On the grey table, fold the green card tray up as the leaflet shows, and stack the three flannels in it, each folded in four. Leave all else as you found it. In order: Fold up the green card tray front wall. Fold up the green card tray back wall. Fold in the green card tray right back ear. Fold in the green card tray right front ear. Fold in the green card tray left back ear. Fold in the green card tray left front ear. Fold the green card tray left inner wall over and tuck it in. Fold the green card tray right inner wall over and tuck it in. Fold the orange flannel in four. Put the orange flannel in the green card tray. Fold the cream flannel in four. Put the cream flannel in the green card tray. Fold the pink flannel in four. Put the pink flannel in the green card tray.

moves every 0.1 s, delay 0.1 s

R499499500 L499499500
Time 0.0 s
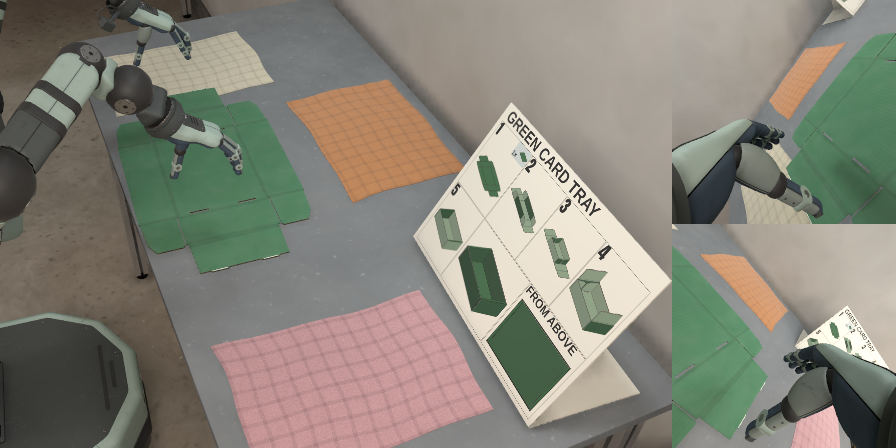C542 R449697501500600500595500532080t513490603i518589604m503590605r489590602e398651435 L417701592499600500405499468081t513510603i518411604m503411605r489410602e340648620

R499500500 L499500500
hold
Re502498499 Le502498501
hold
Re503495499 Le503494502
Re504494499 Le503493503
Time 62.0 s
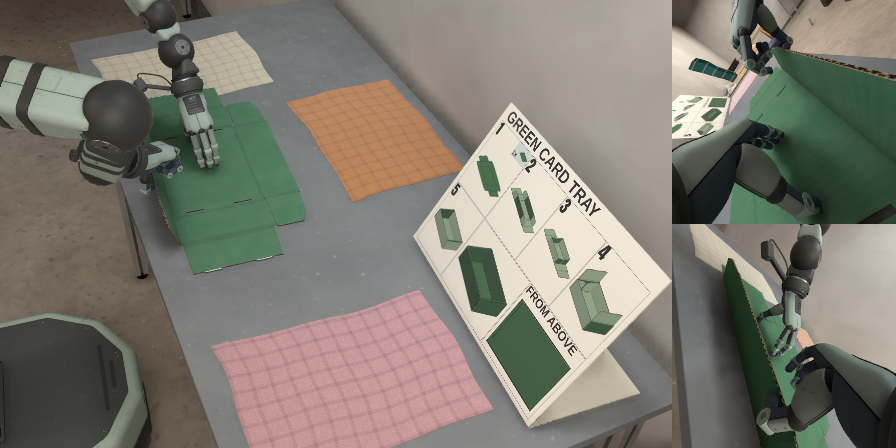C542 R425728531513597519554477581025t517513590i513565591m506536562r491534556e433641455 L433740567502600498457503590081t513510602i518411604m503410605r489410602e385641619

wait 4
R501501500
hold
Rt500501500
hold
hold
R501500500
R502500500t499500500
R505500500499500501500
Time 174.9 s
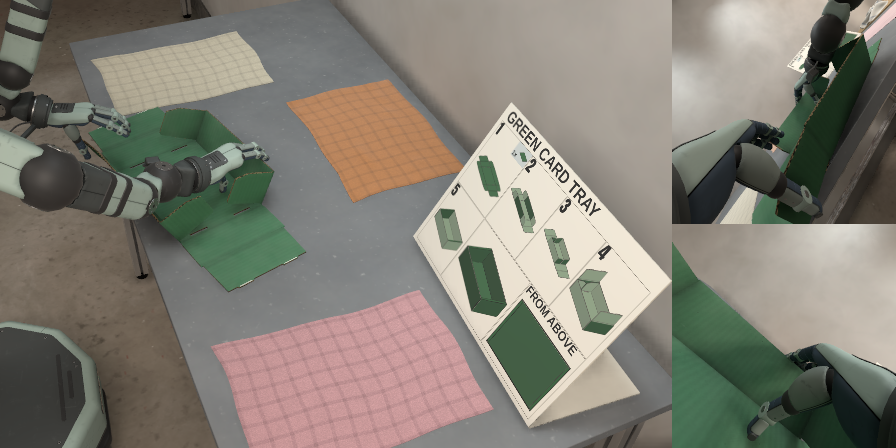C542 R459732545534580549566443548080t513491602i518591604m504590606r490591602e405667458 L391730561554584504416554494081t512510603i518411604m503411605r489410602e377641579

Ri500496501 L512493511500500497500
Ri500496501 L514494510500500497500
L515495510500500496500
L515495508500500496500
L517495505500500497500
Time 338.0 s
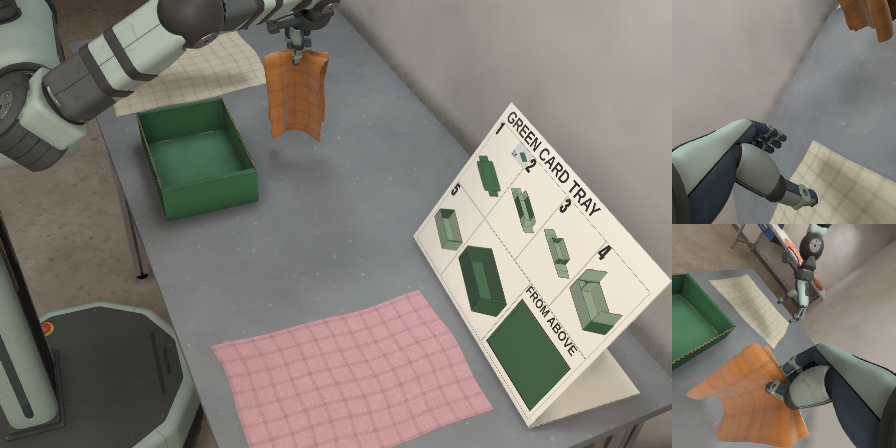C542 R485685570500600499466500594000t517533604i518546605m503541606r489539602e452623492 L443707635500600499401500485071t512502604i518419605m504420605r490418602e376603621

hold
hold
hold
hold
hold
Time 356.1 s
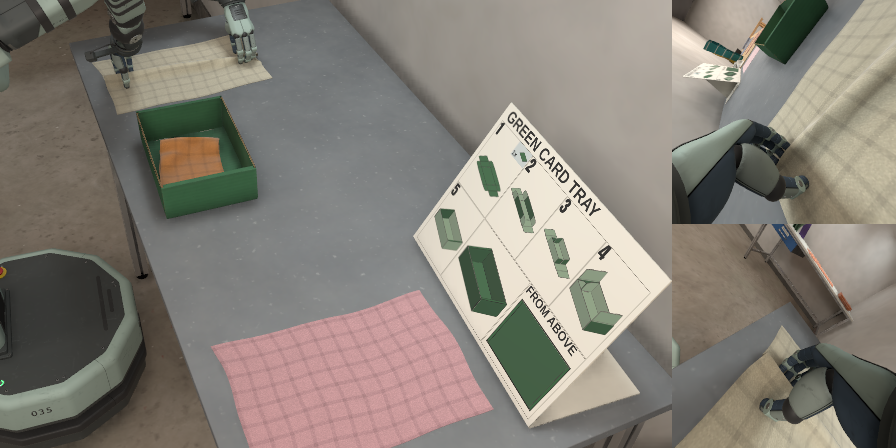C542 R384739633501600499457501590034t512515604i518562605m503560605r489557602e408640565 L446740662501600499458501591033t512487604i517441605m503441605r490443602e376663670

Ri500496500m500496500r500495500 Li500505500m500505500r500505500
R500503498t501505500i500496500m500496500r500495500 L498505500t501495500i500505500m500505500r500505500
Rt501505500i500496500m500496500r500495500 Li501505500m500505500r500505500
R500504498t501505500i500496500m500496500r500495500 Lt500495500i501505500m500505500r500505500
Rt500505500i500496500m500496500r500495500 Lt500495500i500505500m500505500r500505500
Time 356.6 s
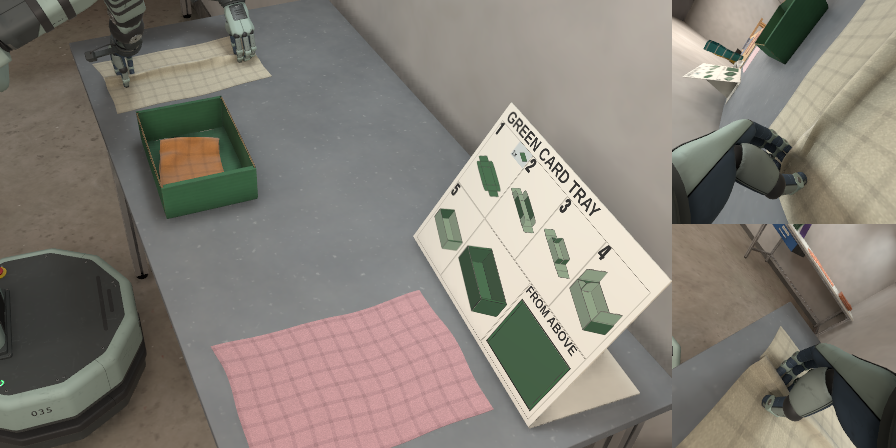C542 R384739633501600499457501590024t512520604i518557605m503554605r489549602e408640565 L446740662501600499458501591022t512482604i518448605m503449605r490451602e376663670

Rt500505500i500496500m500496500r500495500 L498504499t500495500i500505500m500505500r500505500
Rt500506500i500496500m500496500r500494500 Lt500494500i500505500m500505500r500505500
Rt501506500i500496501m500496501r500494500 Lt500494500i500505500m500506500r500505500
Rt501506500i500496501m500496501r500494500 Lt500493500i500505500m500506500r500505500
Rt501506500i500495500m500495500 Lt500494500i500505500m500506500r500504500
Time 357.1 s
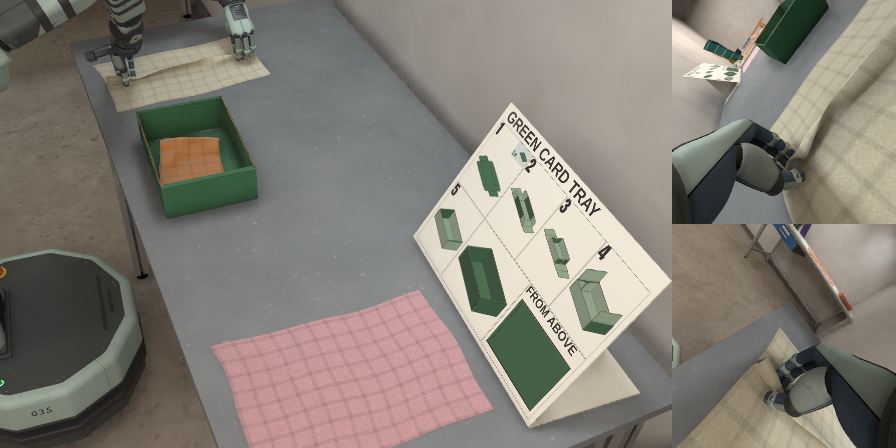C542 R384739633501600499457501590012t512525605i517552606m503549605r489541603e408640565 L446740662501600499457501591010t512478605i518455606m503456606r490458602e376663670

R500504498t500506500i500494500m500494500 Lt501493500i500506499m500505500
Rt500506500i500494500m500495500 L498505499t501492500
Rt500507500i500494500m500494500 Lt501491498i499505498m500502498
Rt500503499i500493498m500494499 Lt502480494i499510496m501506497
Ri500492498m500498499 Lt503471487i498516492m501508495
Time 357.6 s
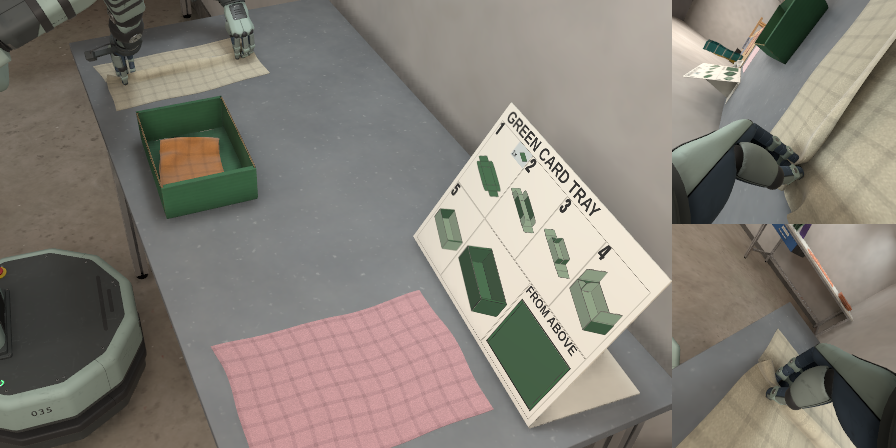C542 R384738633501600499457501590003t512529606i518546606m503543606r489538603e408640565 L446740662501600500457501590002t512475606i518460605m503461606r490461602e376663670

Rt502517494i499490496m501495497 Lt504468486i497517491m501509495
Rt503528489i498486494m501492496
Rt504534484i498483491m501490494
Ri497484492
Ri495486493
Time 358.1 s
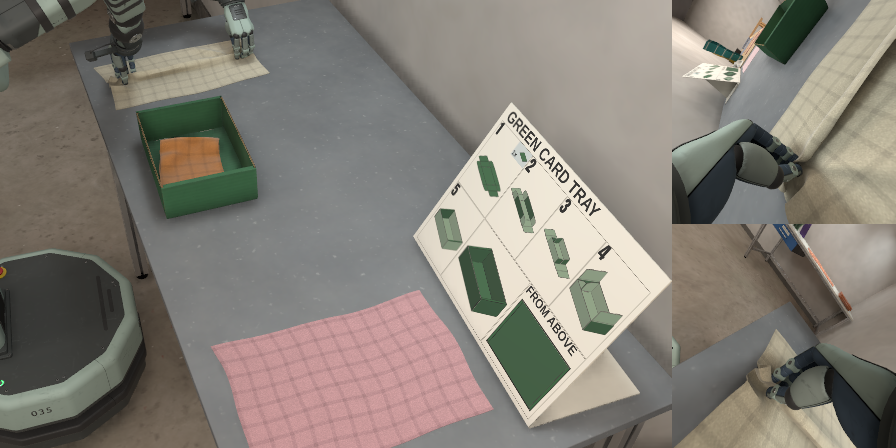C542 R384739633501600499457501590000t512530605i520541605m503542606r489538603e408640565 L446740662501600500458501591000t512472605i517461605m504461605r490461602e376663670

Ri497484492m502490495
hold
Rm501489495
hold
hold
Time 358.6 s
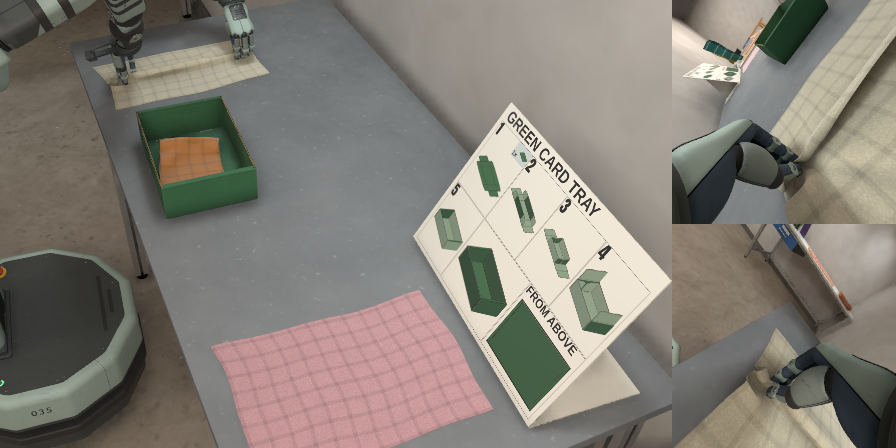C542 R385739633501600499457501590000t513531605i518542605m507543606r489538603e408640565 L446740662501600500458501591000t512472605i517461605m504461605r490461602e376663670

hold
R499504497
R499502497 L499503499
R499501498 L499502499
R499497498 L499498499
R499493498 L498494500
R499490498 L498490499
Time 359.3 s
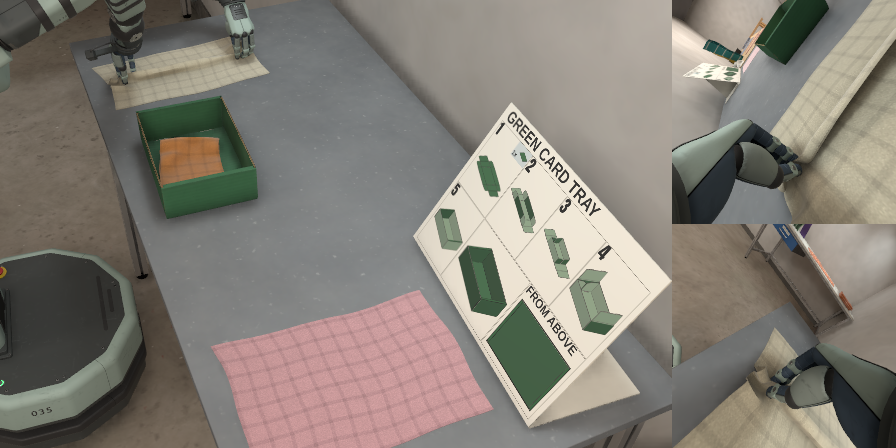C542 R385738633501600498457502590000t513530605i518542605m507543606r489538603e407639565 L446740662500600499457501591000t512472605i517461605m504461606r490461602e376662670

R499488499 L498487499
R499488499 L498488498
R499490499 L498489499
R499493499 L499492499
R500495499 L499495499
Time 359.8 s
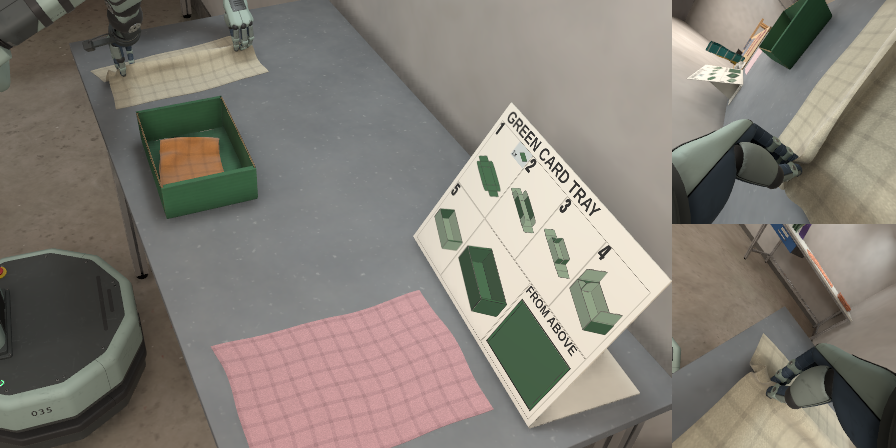C542 R384732633501600499457502590000t513530605i518542605m507543606r489538603e406635563 L446734662500600499457501590000t512472605i517461605m504461606r490461602e376657671

L499497498
hold
hold
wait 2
R499497499 L499497499
R499493499 L499493499
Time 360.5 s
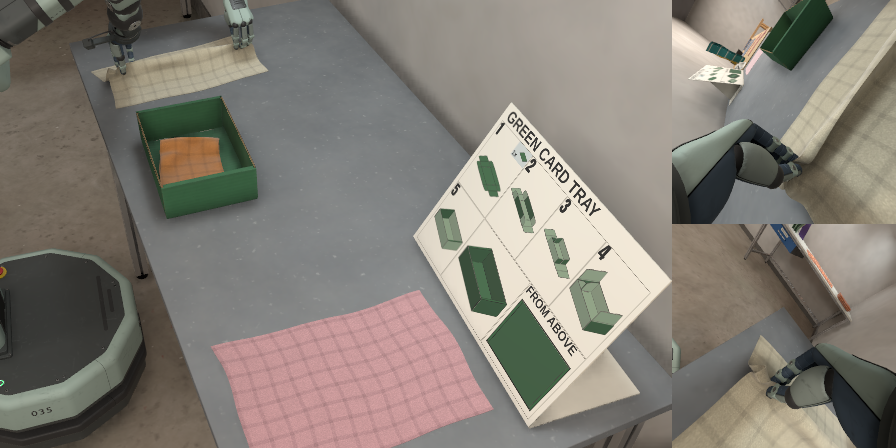C542 R384731633501600498457502590000t513530605i518542605m507543606r489538603e406634563 L446733662500600499457501590000t512472605i517461605m504461606r490461602e375656671

R499488500 L498487500
R499483501 L497483500
R499479501 L498479501
R499477500501500501500 L498477501500499501500
R499477501 L498476501
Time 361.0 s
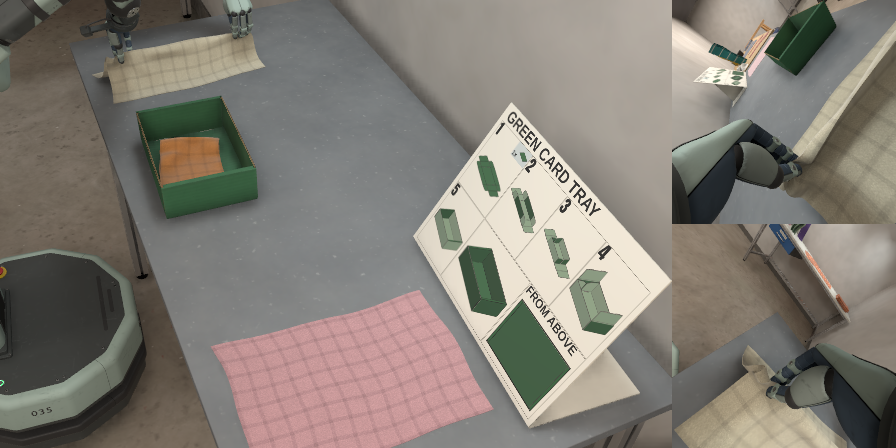C542 R384722634500600499457501590000t513530605i518542605m507543606r489538603e404628560 L446724663500600499457501590000t512472605i517461605m504461606r490461602e374650671

R499477501 L498477500
R499478501 L498478500
R499480501 L498480500
R500486500 L498485500
R500492500 L499491500
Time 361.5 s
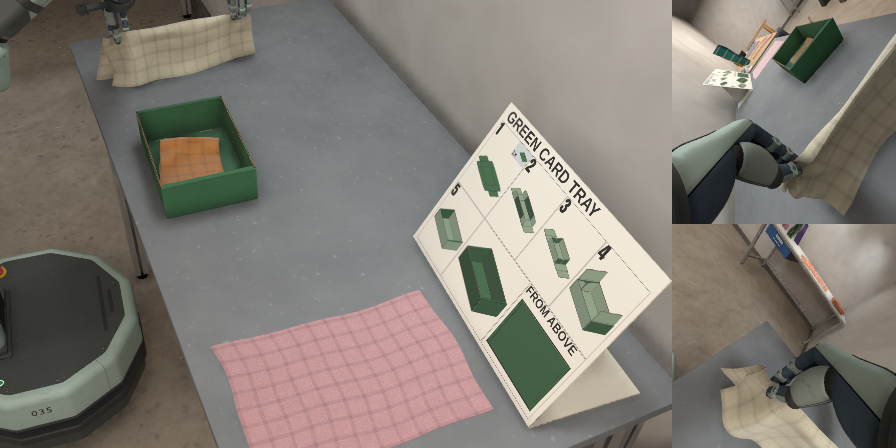C542 R384712634500600499457501590000t513530605i518542605m507543606r489538603e402622557 L445714664500600499457501590000t512472605i517461605m504461606r490461602e372644672

R500497499 L500496499501500500500
R500500497 L500500497
R501502495501500500500 L500502495
R502504494 L501504493501500501500
R503506492501500501500 L502506491
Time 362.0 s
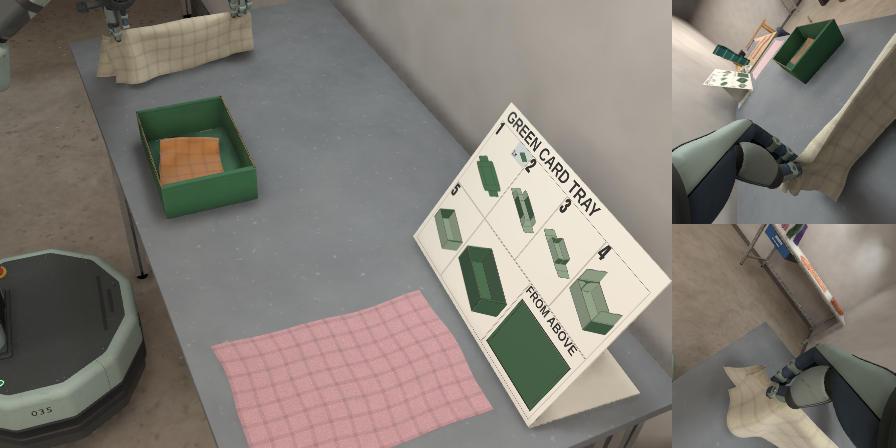C542 R385713633500600500457500590000t513530605i518542605m507543606r489538603e402622556 L446714663499600500457499590000t512472605i517461605m504461606r490461602e373644671

R503508490502500501500 L503508490501500501500
R504510488 L504510489502500501500
R505511487502500501500 L504511487
R506512487502500501500 L505511486502500500500
R505514486502500501500 L505513486503500501500
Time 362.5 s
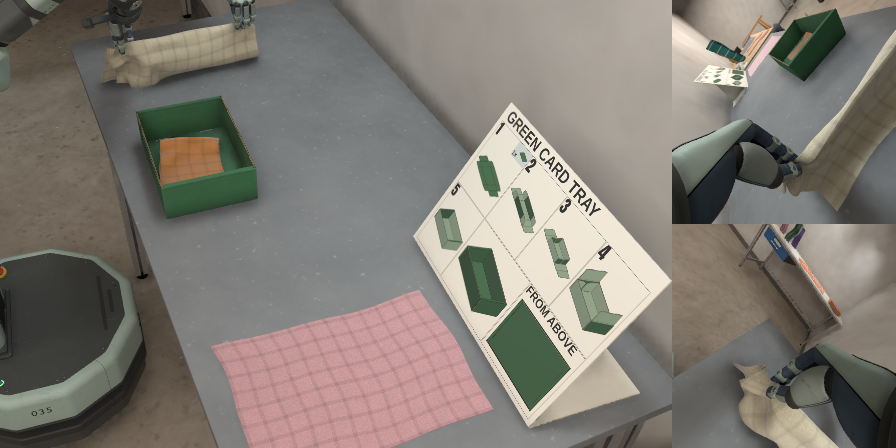C542 R387718628498600503457496590000t513530605i518542605m507543606r489538603e406626552 L448720657498600503457497590000t512472605i517461605m504461606r490461602e376647667

R506514486502500501500e512514489 L505514486503500501500
R506514486503500501500e512515488 L505514486503500501500
R506514486e511514489 L504513486
R505514487502500501500e510513490 L505513486502500501500
R505514487502500501500 L504513487503500501500
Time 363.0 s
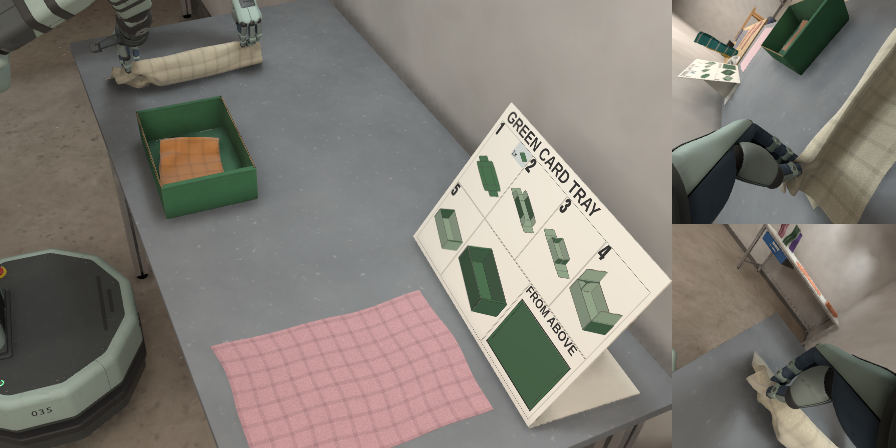C542 R391726621496600507457492590000t513530605i518542605m507543606r489538603e412632546 L452728651495600507457491590000t512472605i517461605m504461606r490461602e380652661

R505514486502500501500 L505514486
R506514485502500500500 L505513486502500500500
R506513486502500500500 L505512486502500501500
R506512487 L505511486
R505511487501500501500 L504511487
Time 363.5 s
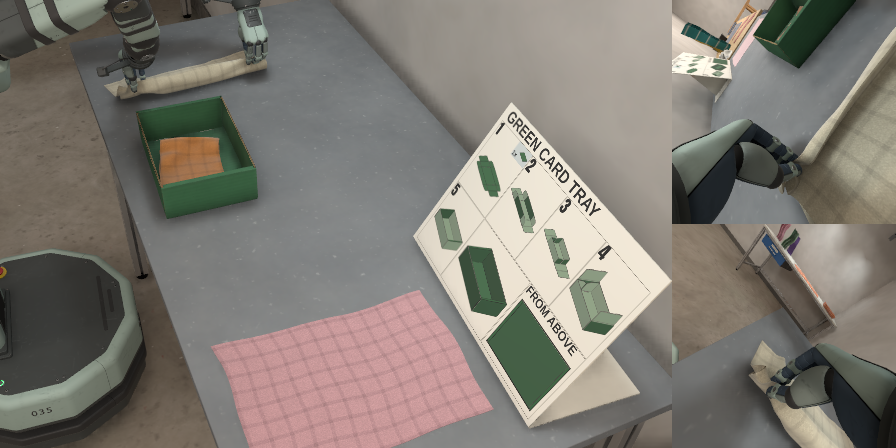C542 R394733614495599511457488590000t513530605i518542605m507543606r489538603e415638541 L455735644494599511457487590000t512472605i517461605m504461606r490461602e383659655

R504509489 L503509488
R504508490 L502508490501500500500
R503506492 L502505492
R502505493 L501505493
R501504495 L500503495
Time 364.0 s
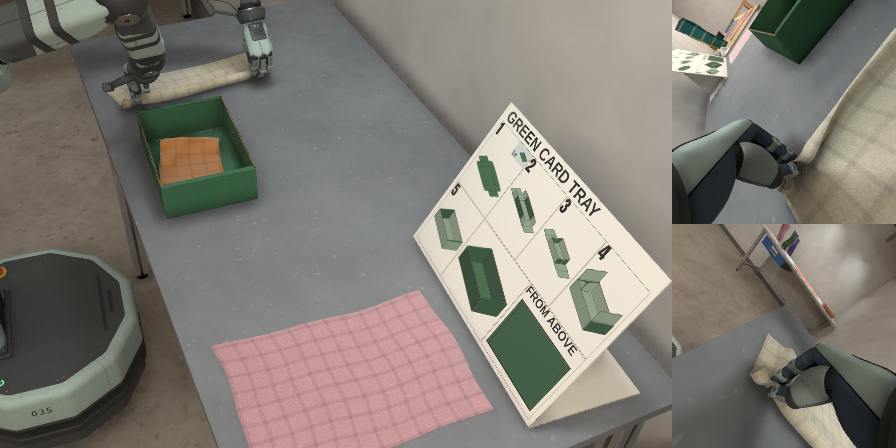C542 R396737610494599512457487589000t513530605i518542605m507543606r489538603e417641537 L458739639493599512457487589000t512472605i517460605m504461606r490461602e385665652

R501503497
L499500499
hold
hold
hold
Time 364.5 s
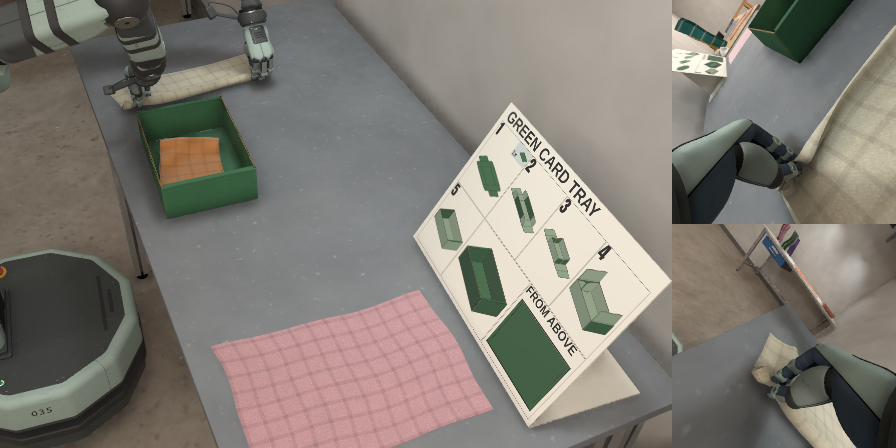C542 R397737609494599512457487589000t513530605i518542605m507543606r489539603e417641537 L458740638493599512457487589000t512472605i517460605m504461606r490461602e385666651

hold
hold
L497499500
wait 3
R499500499t503528487i499488494m497492495r500503500 L498498499t503475489i498513494m500506496r499497500
R500499498t501506497i500507501m497505500r498517502 L498497498t501492496i500496500m499491500r499490501
R500497497500501499500t500480500i501525502m498526501r498533501 L499496497500500499500t500513500i500475502m500474501r498475502
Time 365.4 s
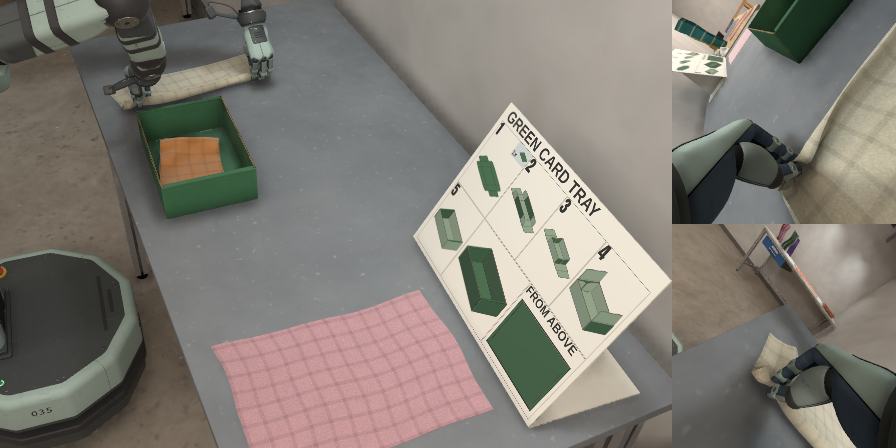C542 R397737609494599512457487589000t512530605i516543605m506544606r489540603e417641536 L458739638493599512457487589000t512471605i518460605m503460606r489460602e385665651

R500496497t501469500i502534501m498533500r499532500 L499495497t500521500i500470501m500474501r498471500
R500496497499500499500t500468500i501528499m499527499r502520498 L499495497499500499500t500524501i499475499m501481499r500480499
R500496497t500483499i500515498m499515498r503511498 L499496496t500513500i500486498m501489499r502489498
R501496496498500499500m500505499r502506498 L500496496499500499500i500495499m501494499
R501496495 L500495495498500499500
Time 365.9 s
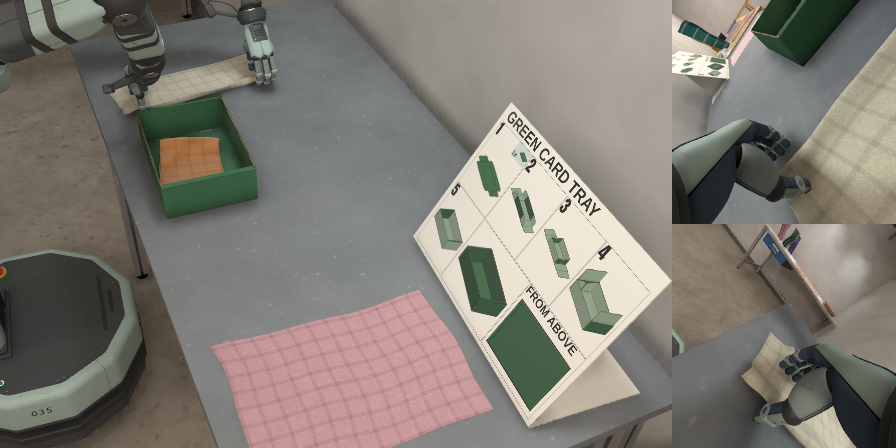C542 R397736608495599511458488590064t513501605i517578606m503578606r489576603e416638535 L458738637495599511457488590049t512492605i518429606m503431606r489430603e385664651

R502496495498500499500 L500495495498500499500
R502495494498500499500r500501500 L500495495498500499500
R501493495497500499500 L500493494497500498500
R501490496497500499500 L500490495497500498500
R500486498497500498500 L500486496497500498500
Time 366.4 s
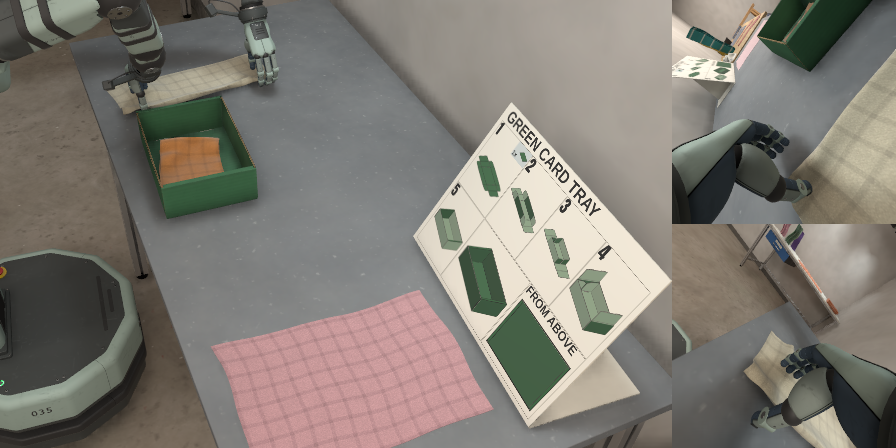C542 R399733605497600506458493590066t513500605i517578606m504578606r490579602e414634534 L460735634497600506457493590051t512493605i518429605m504429605r489429602e385663651

R500483498497500498500 L499484497497500499500
R499480499496500498500 L498480498496500499500
R499479500496500499500 L498479499496500498500
R499482500 L497484500498498498500
R500485499 L496491501500495499500
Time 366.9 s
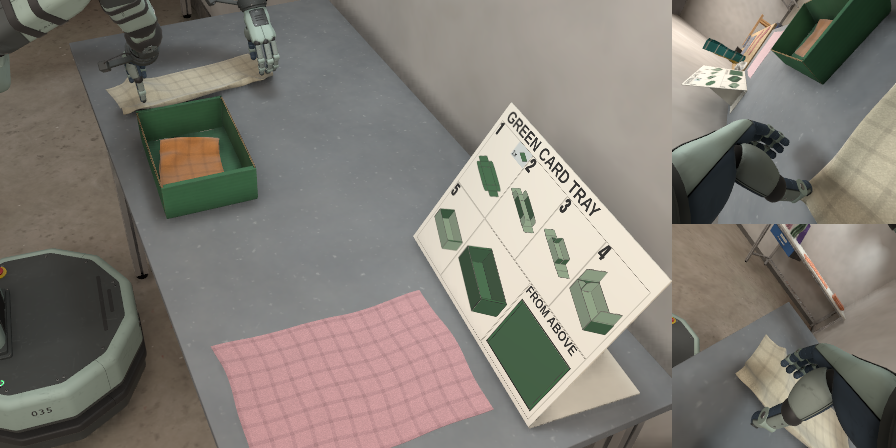C542 R399723604500600500458500591066t513500605i517578606m504578606r490579602e409625534 L460726633500600500456500590051t512493605i518429605m504429605r489429602e384656654

R502481497 L495491502500490500500
R504475495500501499500 L494488504500485500500
R507472492500502499500e491488480 L491486505500482500500
R511474488500502500500e492491478 L489487504500482500500
R516479484e493494478 L489490504500481500500
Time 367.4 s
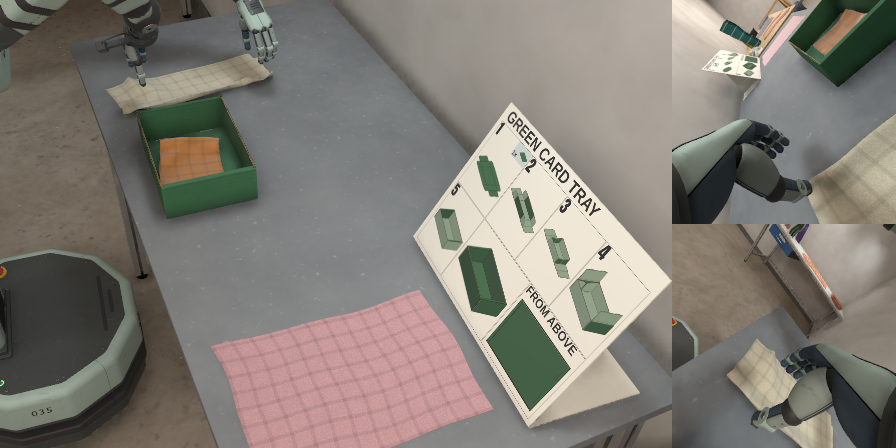C542 R402712601500600500459500591066t513500605i517578606m504578606r490579602e405618525 L458720635500600500436500577051t512493605i518429605m504429605r489429602e379639654

R520485481500502500500 L490493504500481500500
R523489480 L489497504500482500500
R524491480500501500500 L488499503500482500500
R524493480500501500500 L487499503500481500500
R525494481500502500500 L486499502500481500500
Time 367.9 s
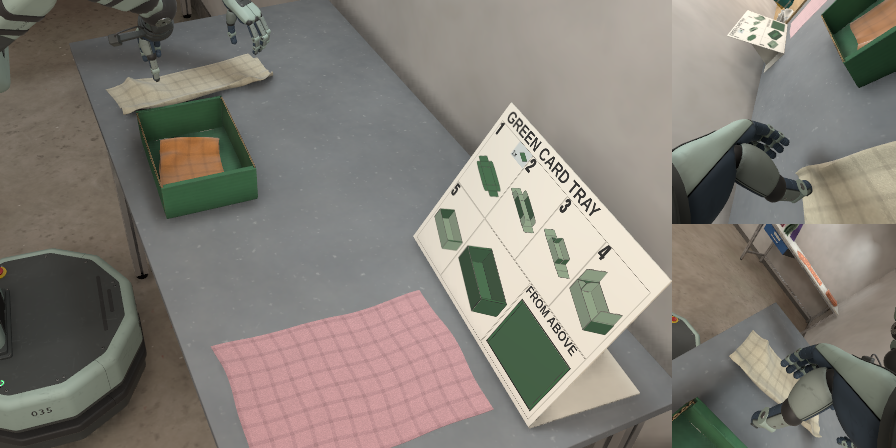C542 R413705591500600501461499592066t513500605i517578606m504578606r490579602e402617515 L452718637500600500414500551051t512493605i518429605m504429605r489429602e374627653

R526495483 L485500502500482500500
R527496485499501499500 L484500501500482500500
R528498488499502499500 L483500501500481500500
R529499492 L482500500500481500500
R530500495500502500500 L481500500500482500500
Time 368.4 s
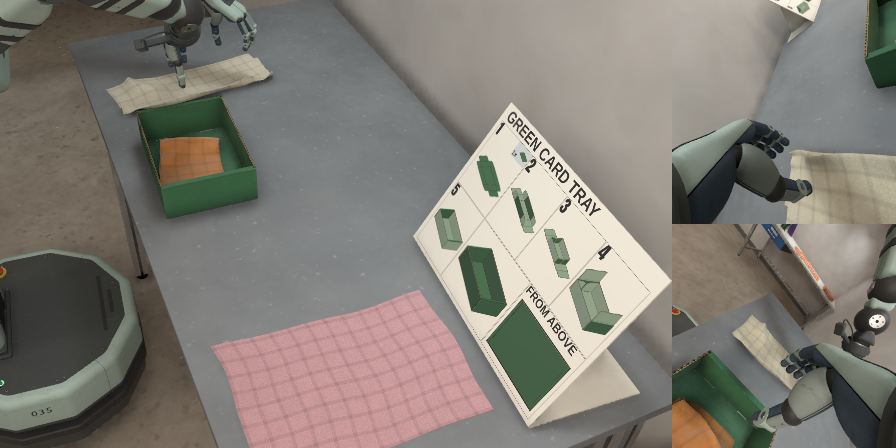C542 R428703583500600500464500593066t513500605i517578606m504578606r490579602e403619512 L444718637500600500402500518051t512493605i518429605m504429605r489429602e369619649

R531500497 L481501499500482500500e496492492
R531500498500501500500 L480502499500481500500
R531500499500501500500 L479502499500481500500
R531500501500502500500 L478502498500481500500
R530499503 L477502497500482500500
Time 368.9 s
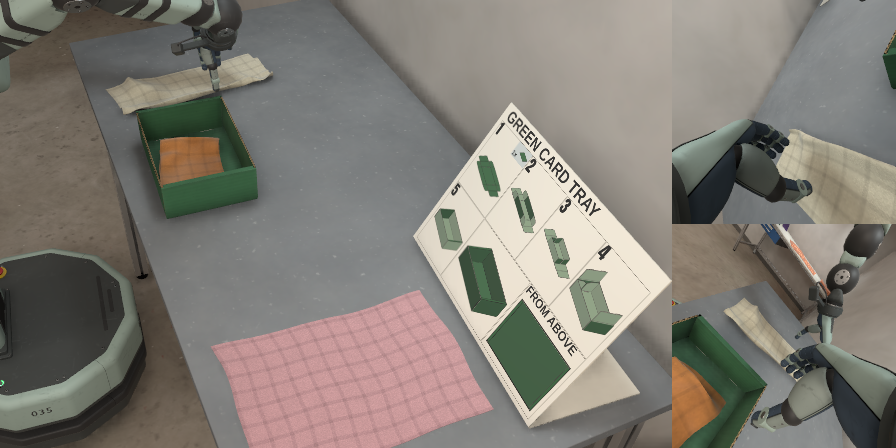C542 R446703582500600500467499594066t513500605i517578606m504578606r490579602e409625517 L434719637500600500401500484051t512493605i518429605m504429605r489429602e367615642

R529499505500501499500 L477502497500482500500
R526499506500501499500 L478502498500483500500
R519500505 L483502498500488500500
R511500504 L489501499500492500500
R505499502 L494501500
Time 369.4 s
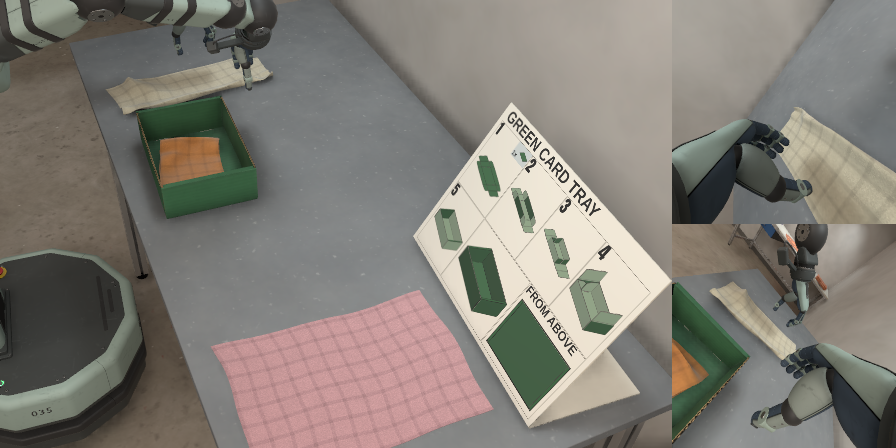C542 R459703584500600500468499595066t513500605i517578606m504578606r490579602e413632524 L424720635500600501409500458051t512493605i518429605m504429605r489429602e366613634

hold
hold
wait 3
R498499501
hold
hold
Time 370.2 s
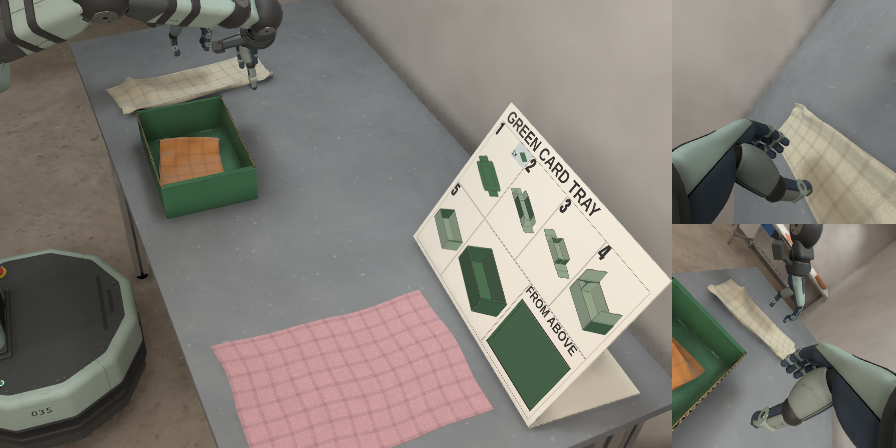C542 R460703585500600501468499595066t513500605i517578606m504578606r490579602e413632524 L424721635500600501410500456051t512493605i518429605m504429605r489429602e366613634

hold
L498504498
L496509495500499500500
L494517492
L493524491500499499500e517519498
L495529494500499499500e520525506
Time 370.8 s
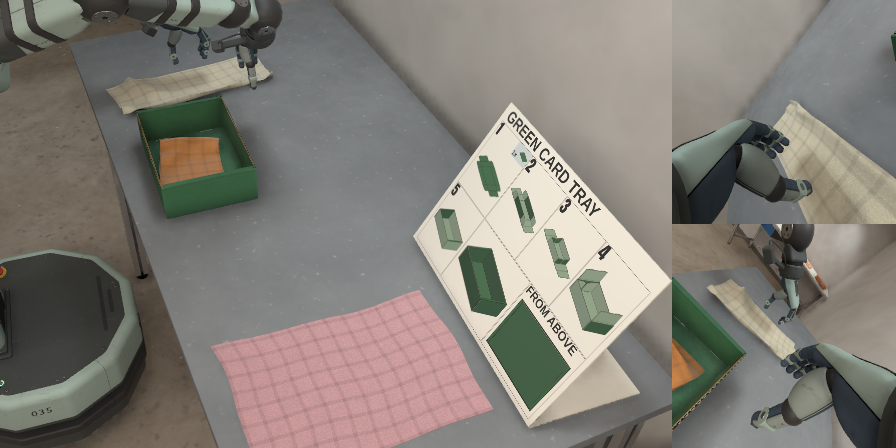C542 R460703584500600501468499595066t513500605i517578606m504578606r490579602e413632524 L422728632500600501411500455051t512493605i518429605m504429605r489429602e371618632

L497529498e519526506
L498523501e514520502
L498514501e509513499
L499506500
R498499500500501500500
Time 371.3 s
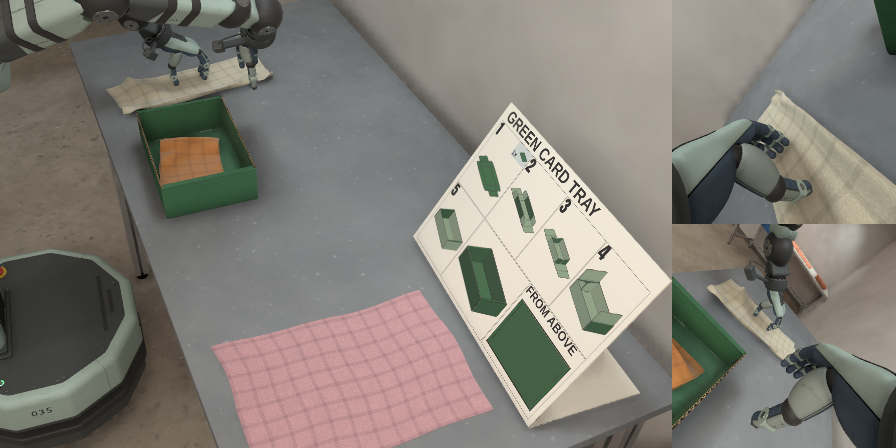C542 R460703585500600501468500595066t513500605i517578606m504578606r490579602e413632524 L421738632500600501411501454051t512493605i518429605m504429605r489429602e376626633

hold
hold
R499499501 L499500501
L499501501
L498503500
L498504500
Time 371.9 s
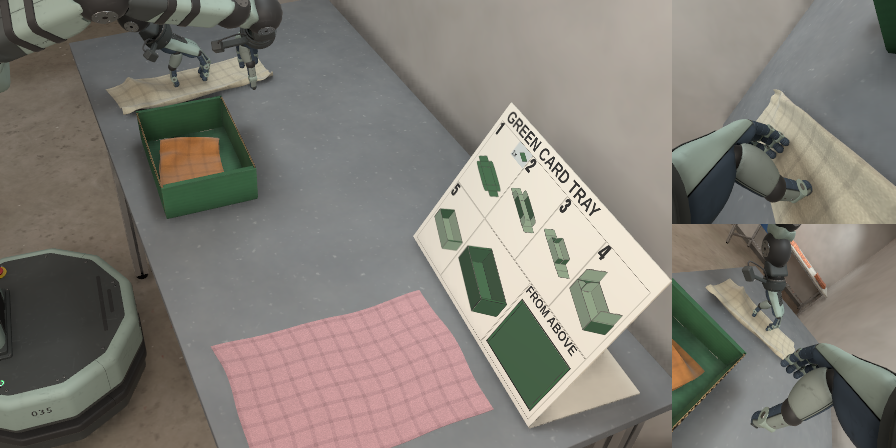C542 R460703585500600501469499595066t513500605i517578606m504578606r490579602e413632524 L421738632500600501411501454051t512493605i518429605m504429605r489429602e377627633

L499504500
L499504501
L499504501
L499505500t501499500
hold
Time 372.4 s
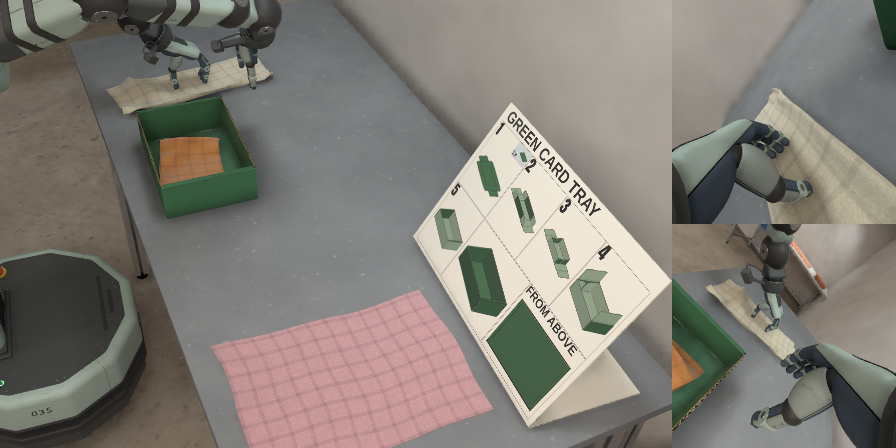C542 R460703584500600501469499595066t513500605i517578606m504578606r490579602e413632524 L422740632500600501411501454052t512494604i518429605m504429605r489429602e378628633

L498504500t501498500
hold
Lt502497500
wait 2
Lt501495500i500504500m500503500r500503500
L499503501499500501500t501493500i500505500m500505500r500505500
Lr500505500
L498504500i500505500m500505500r500505500
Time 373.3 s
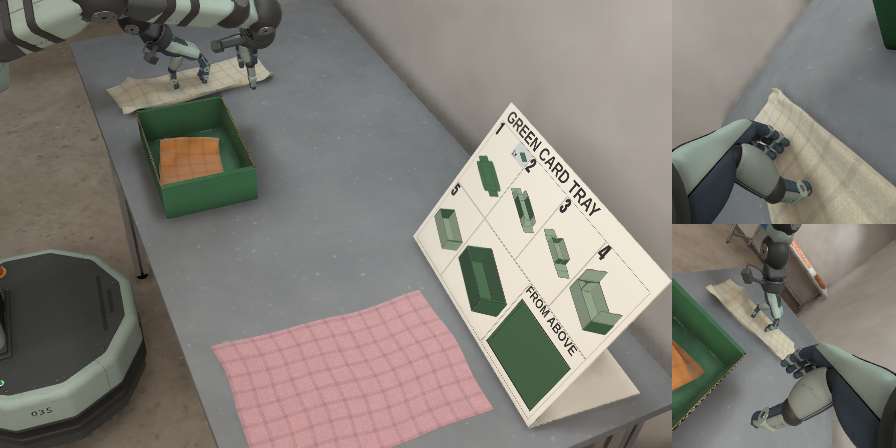C542 R460703585500600501469499595066t513500605i517578606m504578606r490579602e413632524 L422740632500600500411500454046t512490604i518431605m504432605r489432602e378628634

L497504500t500495500i500505500m500505500r500505500
Li500505500r500505500
Li500505500m500504500r500505500
Lt500496500i500505500m500504500r500505500
Lt500495500i500505500m500504500r500505500
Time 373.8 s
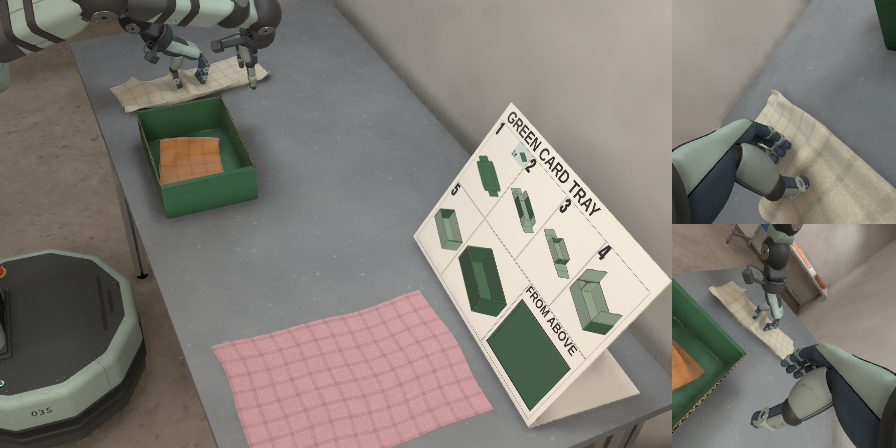C542 R460703585500600501469499595066t513500605i517578606m504578606r490579602e413632524 L422740632500600500411500454038t512487604i518436605m504438605r490440602e378628634

Li500505500m500504500r500505500
Li500505500m500504500r500505500
Lt500495500i500505500m500504500r500505500
Li500505500m500504500r500505500
L497503500t501495500i500505500m500504500r500505500
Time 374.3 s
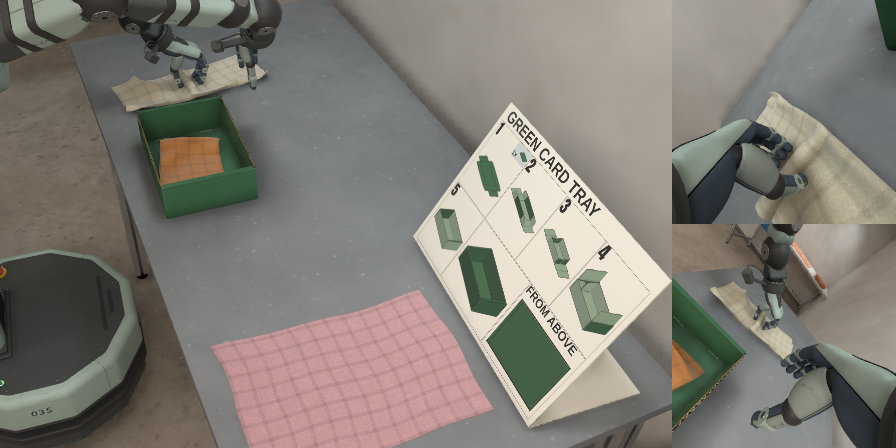C542 R460703585500600501469499595066t513500605i517578606m504578606r490579602e414632524 L422740632500600500411500454028t512484604i518442605m504444605r490447602e378628634

L497504500t501495500i500505500m500504500r500505500
Lt500495500i500506500m500504500r500505500
Lt500495500i500506500m500504500r500506500
Lt500495500i500506500m500504500r500506500
Lt500494500i500507499m500504500r500506500
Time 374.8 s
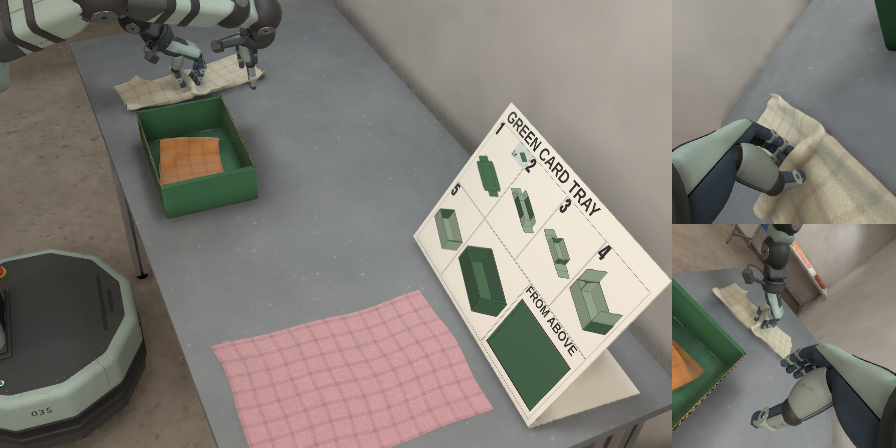C542 R460703585500600501469499595066t513500605i517578606m504578606r490579602e413632524 L422740632500600500411500454018t512479604i518448606m504449605r489454602e378628634

Lt500494500i500502499m500504500r500506500
L497504500t500493500m500505500
Lt501498500m500505500
Lm500505500
Li500499500m500505500
